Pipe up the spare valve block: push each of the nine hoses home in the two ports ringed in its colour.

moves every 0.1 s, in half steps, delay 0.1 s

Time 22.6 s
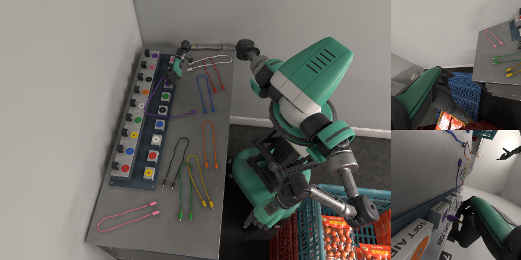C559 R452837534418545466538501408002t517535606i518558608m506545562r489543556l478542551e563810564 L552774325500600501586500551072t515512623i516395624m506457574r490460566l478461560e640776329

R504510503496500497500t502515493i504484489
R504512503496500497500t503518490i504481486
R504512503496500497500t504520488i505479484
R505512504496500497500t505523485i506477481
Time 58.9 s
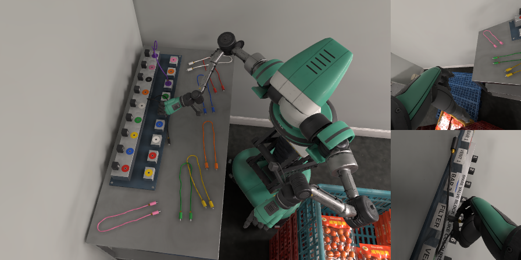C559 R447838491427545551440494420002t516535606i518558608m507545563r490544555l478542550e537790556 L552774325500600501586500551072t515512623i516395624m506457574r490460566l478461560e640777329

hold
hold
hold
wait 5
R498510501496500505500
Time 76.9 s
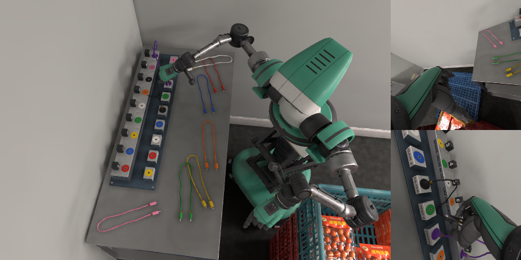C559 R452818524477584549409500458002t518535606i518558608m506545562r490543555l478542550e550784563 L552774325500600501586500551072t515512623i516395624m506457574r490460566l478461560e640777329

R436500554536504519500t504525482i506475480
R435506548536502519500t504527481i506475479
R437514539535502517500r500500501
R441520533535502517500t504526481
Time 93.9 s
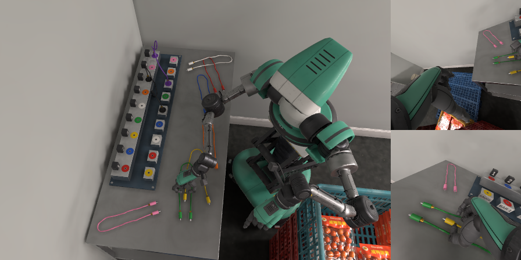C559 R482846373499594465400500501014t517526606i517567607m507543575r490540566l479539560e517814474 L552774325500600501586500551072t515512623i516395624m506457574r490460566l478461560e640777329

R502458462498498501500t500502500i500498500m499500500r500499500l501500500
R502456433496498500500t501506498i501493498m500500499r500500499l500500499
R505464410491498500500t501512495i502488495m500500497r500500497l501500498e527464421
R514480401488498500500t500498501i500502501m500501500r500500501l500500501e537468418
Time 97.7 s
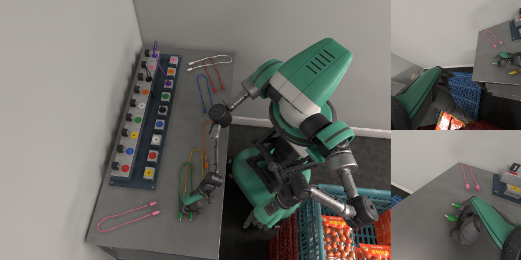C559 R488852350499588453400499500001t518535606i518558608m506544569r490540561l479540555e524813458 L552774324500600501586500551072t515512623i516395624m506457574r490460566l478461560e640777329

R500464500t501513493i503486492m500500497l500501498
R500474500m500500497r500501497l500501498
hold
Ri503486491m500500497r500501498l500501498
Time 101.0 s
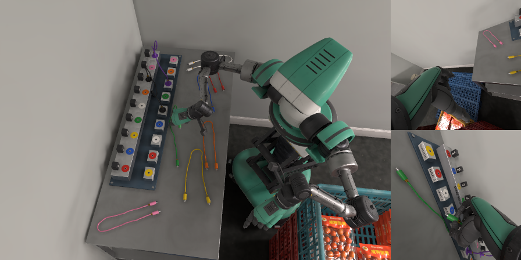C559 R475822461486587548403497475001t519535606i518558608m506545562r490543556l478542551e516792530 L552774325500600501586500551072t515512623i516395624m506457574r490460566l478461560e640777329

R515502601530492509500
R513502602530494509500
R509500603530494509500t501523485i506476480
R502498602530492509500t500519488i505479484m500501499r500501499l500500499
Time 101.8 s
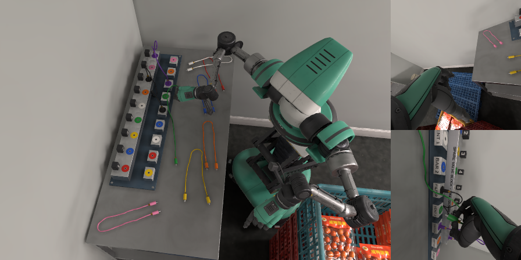C559 R473820505469556577407498464002t518535606i519558608m506546562r490543555l478542550e539788557 L552774325500600501586500551072t515512623i516395624m506457574r490460566l478461560e640777329

R413504546516496507500
R411518529509498504500t503526482
R432530513504498503500
R457534505
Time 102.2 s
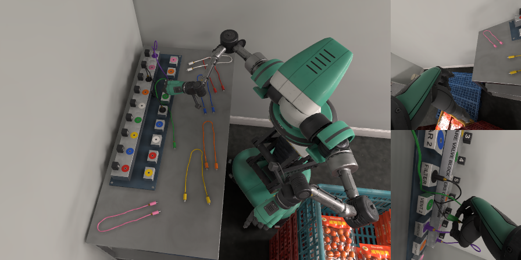C559 R454823514465546582408498462001t518535606i518558608m506546563r490543556l478542550e537789556 L552774325500600501586500551072t515512623i516395624m506457574r490460566l478461560e640777329

R479522500
R495508498
hold
hold
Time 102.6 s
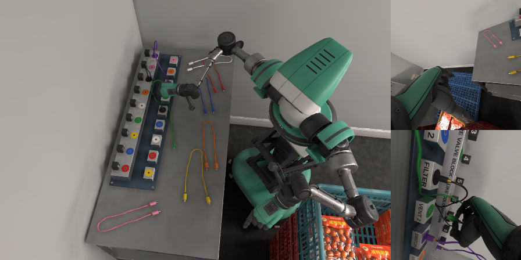C559 R451826514465546582408498461001t518535606i518558608m506546563r490543556l478542550e536789555 L552774325500600501586500551072t515512623i516395624m506457574r490460566l478461560e640777329

hold
hold
hold
R497516504502500499500
R495534507501500497500
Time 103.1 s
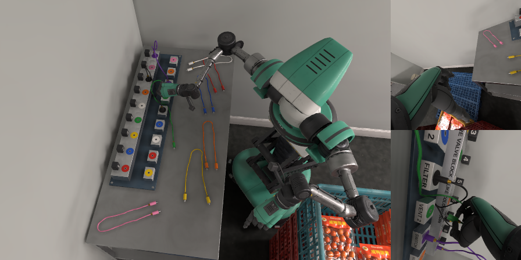C559 R451827514465546582408498461001t518535606i518558608m506546563r490543556l478542550e536790555 L552774325500600501586500551072t515512623i516395624m506457574r490460566l478461560e640777329

R496544509501500497500
R496542509503500496500
R497528506
R499516503t502522486i506476480m500500499r500500499
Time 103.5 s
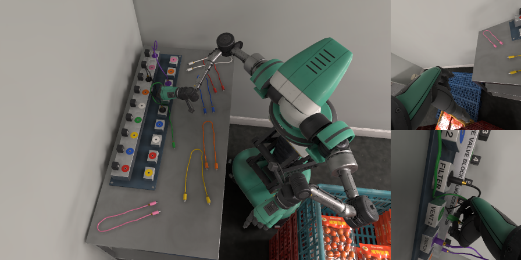C559 R450835516466545582408500461001t518535606i518558608m506546563r490543556l478542550e535791554 L552774325500600501586500551072t515512623i516395624m506457574r490460566l478461560e640777329

R502510499t502518489i505479483m500500498r499501498l500500499
R502508499t501514492i504482487
R502508499t500511494i503485489
R502510499498500501500t501514492i504483487m500500501r500500501l500500501
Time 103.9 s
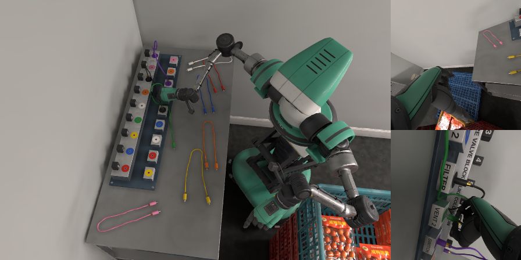C559 R450837516465545582408500461002t517534606i519558608m506546561r489544554l478542549e535791554 L552774324500600501586500551072t515512623i516395624m506457574r490460566l478461560e640777329

R503510496t502518490i504481485
R504512495499500503500t503521488i504479483
R505512493497500504500t504523486i506477481
R503514494497500504500t504525484i506475478r500499500
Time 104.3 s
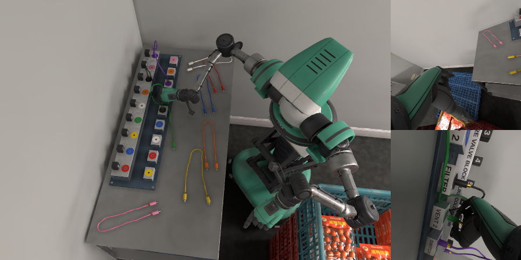C559 R451837515464546581408497462002t516535606i518558608m506546562r490544556l478542550e535791554 L552774325500600501586500551072t515512623i516395624m506457574r490460566l478461560e640777329

Rt505526483i507474477
hold
hold
R505516497497498506500
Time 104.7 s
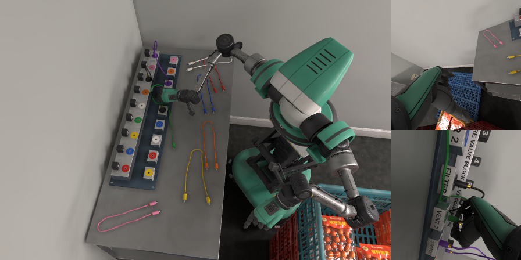C559 R451837515464546581408495462002t516535606i518558608m506546562r490543556l478542550e535792554 L552774325500600501586500551072t515512623i516395624m506457574r490460566l478461560e640777329

R505522497493498513500
R505528497493500513500
R503532501494500510500
R501534502496500509500t508526481i507474479
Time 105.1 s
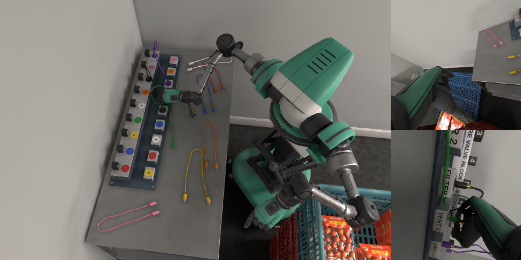C559 R452839514459545579409483462001t512536605i518559608m506546562r490543556l478542550e536792554 L553774324499600501586500551072t515512623i516395624m506457574r490460566l478461560e640777329

R502536503497500506500
R502534503499500503500
R501526502498500501500t510526482i507472478
R503524501498500501500
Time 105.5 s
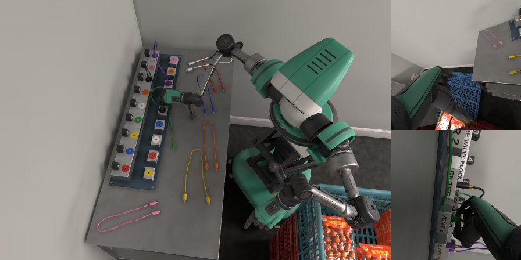C559 R451840514456545578410477463000t510537604i518559608m506546562r490543556l478542550e535792554 L553774324499600501586500551072t515512623i516395624m506457574r490460566l478461560e640777329

R501522502
R500514500505498488500
R499502498511498478500
R498494497511498478500
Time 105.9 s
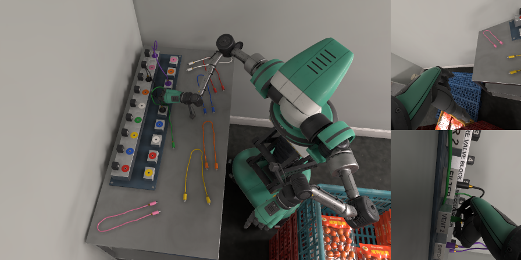C559 R451840514460545579409486462001t512537605i518559608m506546562r490543556l478542550e536792554 L552774325500600501586500551072t515512623i516395624m506457574r490460566l478461560e640777329

R500490496507500484500
R500490496504500491500
hold
hold
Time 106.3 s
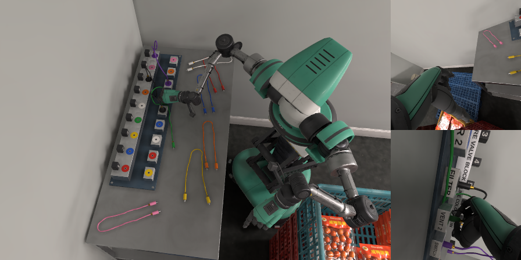C559 R451840514462546581408492461001t514536606i518559608m506546562r490543556l478542550e535792554 L552774325500600501586500551072t515512623i516395624m506457574r490460566l478461560e640777329

hold
R502498499
hold
hold
hold
R502498499500500500500
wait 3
Rt506520487i505478486
R501496497t501506497i501493497
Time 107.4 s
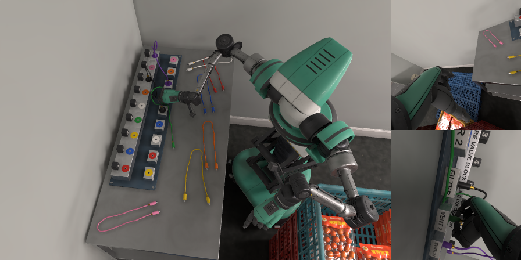C559 R451840514462545581408492461001t514537606i518559608m506546562r490543556l478542550e535792554 L552774325500600501586500551072t515512623i516395624m506457574r490460566l478461560e640777329

R501494497t500499500i500501500
Rt500499500
Rt500499499i500502499
Rt500498499i500502500
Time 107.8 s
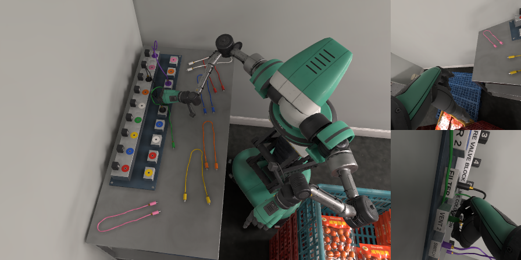C559 R451839514462545581408492461004t514534607i518560609m506546562r490543556l478542550e535792554 L552774325500600501586500551072t515512623i516395624m506457574r490460566l478461560e640777329

Rt500494499i499506499m500499502r500499502l500499501
Rt502493501i499506500m500499506r500498504l501498504
Rt502496501i499503500m500500507l501498506
Rt503499501m500500506r500499506l501499503
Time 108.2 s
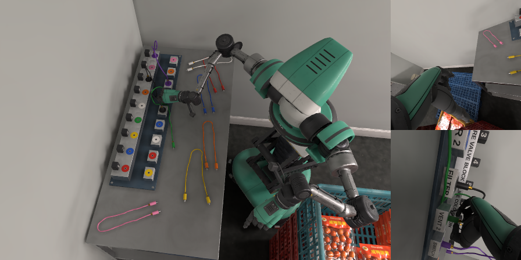C559 R451839514462545581408492461013t515528606i517566608m506545567r490541559l478540554e535792554 L552774325500600501586500551072t515512623i516395624m506457574r490460566l478461560e640777329

Ri500499500m500500505l501498503
Rm500499505r500500504l501498503
R505496497r500500502l501499504
R524480485r500500502l500500502
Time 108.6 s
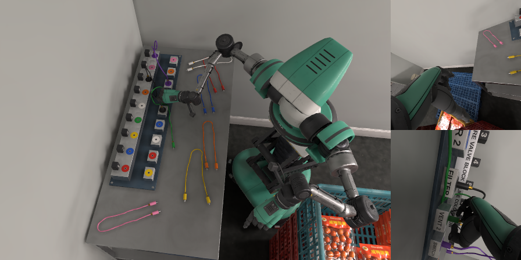C559 R452839514462545581408492461012t517528607i517566608m506544573r490541564l479538558e535792554 L552774325500600501586500551072t515512623i516395624m506457574r490460566l478461560e640777329

R546464477497502499500r500500502
R572460485488502495500l500500501
R586464498479504491500m500500501
R587470504473506488500
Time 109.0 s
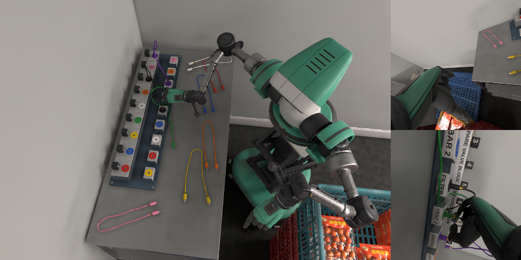C559 R465832511464553577408492463012t517528607i517566608m506544574r490541566l478539560e541788558 L552774324500600501586500551072t515512623i516395624m506457574r490460566l478461560e640777329

R577474499468506483500
R563476481465506483500
R548476459464506484500
R528476443464506485500
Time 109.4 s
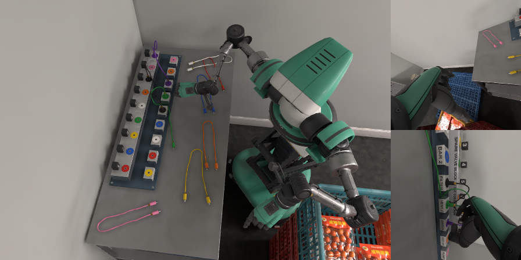C559 R479828508473571565406493467012t517528607i517566608m506544574r490541566l478539560e548784562 L552774325500600501586500551072t515512623i516395624m506457574r490460566l478461560e640777329

R512478434464506485500
R501482431464506485500
R494486428464506485500
R488490429465506487500
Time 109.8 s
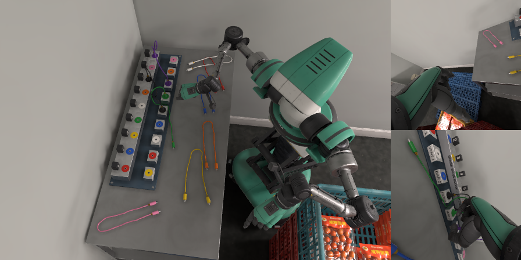C559 R481824493483588544404496473012t517528607i517566608m506544574r490541566l478539560e540786558 L552774325500600501586500551072t515512623i516395624m506457574r490460566l478461560e640777329

R485492431464506488500
R483496432464504488500
R480498431463504491500
R477504433463504491500
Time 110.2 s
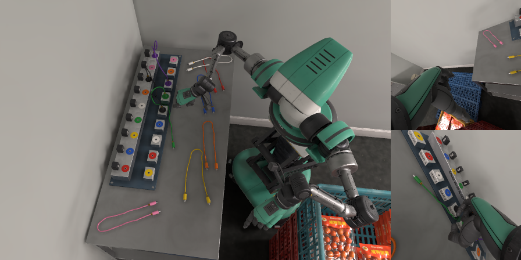C559 R478823477493598520403498477012t517528607i517566608m506544574r490541566l478539560e533788552 L552774325500600501586500551072t515512623i516395624m506457574r490460566l478461560e640777329

R475508434463504491500
R475514434463506491500
R476518436463506491500
R473524439462504494500e488506486
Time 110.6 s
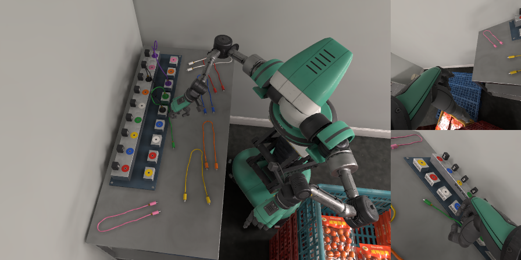C559 R473826461501600493402499481012t517528607i517566608m506544574r490541566l478539560e528790548 L552774325500600501586500551072t515512623i516395624m506457574r490460566l478461560e640777329

R474532441462504494500e490504490
R474542446462504494500e492512490
R476552452463504495500
R480566461469504497500
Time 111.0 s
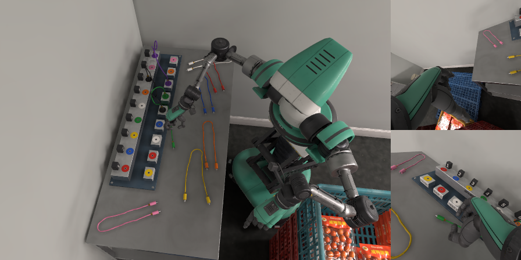C559 R468833447506594466401500484012t517528607i517566608m506544574r490541566l478539560e526793545 L552774324500600501586500551072t515512623i516395624m506457574r490460566l478461560e640777329

R485578469476504497500
R490568483
R498548492496500500500
R501524497
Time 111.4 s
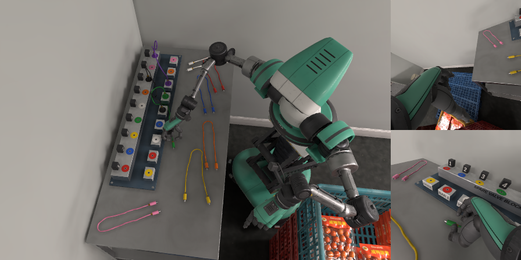C559 R465847441507588453401500486012t517528607i517566608m506544574r490541566l478539560e525797543 L552774325500600501586500551072t515512623i516395624m506457574r490460566l478461560e640777329

R501508502
hold
hold
R501504502501500502500
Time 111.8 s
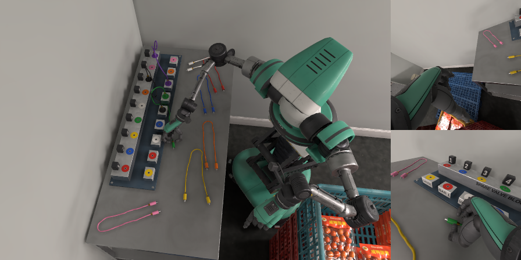C559 R465849441507588453401500486012t517528607i517566608m506544574r490541566l478539560e525797543 L552774325500600501586500551072t515512623i516395624m506457574r490460566l478461560e640777329

R504508503
R503512501
R501514502
R500516500
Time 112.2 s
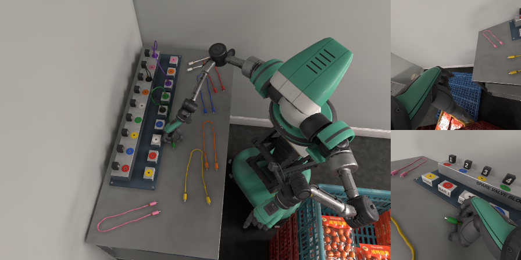C559 R465851441506588453401499486012t517528607i517566608m506544574r490541566l478539560e525798543 L552774325500600501586500551072t515512623i516395624m506457574r490460566l478461560e640777329

R500516500
hold
R500502500
hold
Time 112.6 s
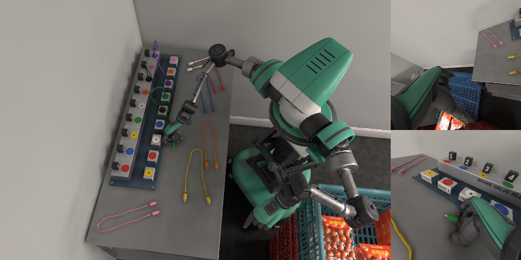C559 R465853441506588453401499486012t517528607i517566608m506544574r490541566l478539560e525799543 L552774325500600501586500551072t515512623i516395624m506457574r490460566l478461560e640777329

Rt500505500i501495500
hold
Ri501494500
Ri500494500
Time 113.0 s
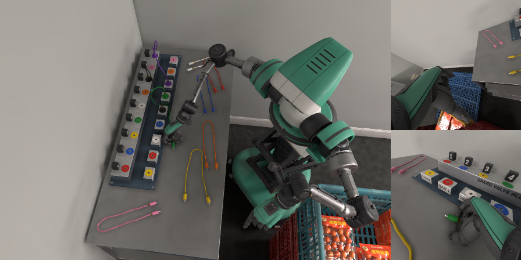C559 R465853441506588453401499486006t517532607i518562608m506544574r490541566l478539560e525799543 L552774325500600501586500551072t515512623i516395624m506457574r490460566l478461560e640777329

Rt500501500i500494500
Rt501503498i501494497m500500499
Rt502516491i504484489m500500497r500500498l501501498
Rt504527482i506476480r500500497
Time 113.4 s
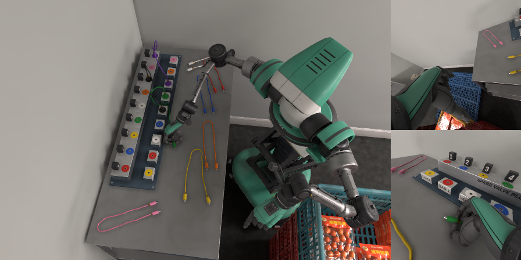C559 R465853441506588453401499486003t518533606i518557608m507544573r490541566l479539559e525799543 L552774325500600501586500551072t515512623i516395624m506457574r490460566l478461560e640777329

R500496500t504529480i506474479m500500497l501500497
R500488500m500500497r500500497l501500497
R500476500m500500497r500500497
R500464500m500500497l500500498
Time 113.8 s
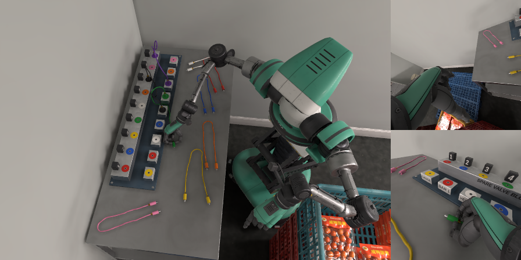C559 R465851441506588453401499486001t518535606i519558608m507544569r490541562l479539556e525798543 L552774325500600501586500551072t515512623i516395624m506457574r490460566l478461560e640777329

R501468502m500500497r500500497l500500498
R503484501
Rm500500497r500501497l500501498
R500498500
